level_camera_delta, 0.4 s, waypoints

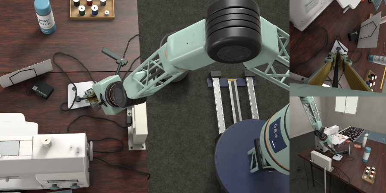R -84 1473 557, -43 86 27, -45 -46 76, 10. Camera 1566, 9 93 36, 100 -9 0

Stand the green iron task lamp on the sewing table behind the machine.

R496500487499499500490
